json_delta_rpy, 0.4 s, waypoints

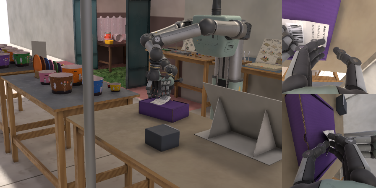R 598 122 110, 69 55 -46, 51 7 86, 0, tips 0 -7 144, 23 6 146, 0 7 147, -23 4 145. L 705 132 127, 16 6 -99, 92 34 17, 22, tips 0 21 145, 23 -19 146, 0 -19 146, -23 -19 146. Base. Camera 1865 1602 625, -57 -78 -25, -81 59 1

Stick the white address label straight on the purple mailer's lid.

{"right": {"position": {"x": -0.2, "y": 5.0, "z": 0.1}, "rotation": {"roll": -0.1, "pitch": 0.2, "yaw": 0.0}, "thumb": {"thumb_x": 0.0, "thumb_y": 3.4, "thumb_z": -1.3}, "index": {"index_x": 0.0, "index_y": -0.9, "index_z": -0.9}, "middle": {"middle_x": 0.0, "middle_y": -6.7, "middle_z": -2.9}, "ring": {"ring_x": 0.0, "ring_y": -0.1, "ring_z": -0.2}}, "left": {"position": {"x": -11.7, "y": 17.3, "z": -21.5}, "thumb": {"thumb_x": 0.0, "thumb_y": 0.4, "thumb_z": -0.4}, "index": {"index_x": 0.0, "index_y": 0.1, "index_z": 0.4}, "middle": {"middle_x": 0.0, "middle_y": 0.5, "middle_z": 0.2}, "ring": {"ring_x": 0.0, "ring_y": -0.3, "ring_z": 0.1}}, "base": {"forward": -0.1, "left": 0.0, "turn_left": 0.0}}
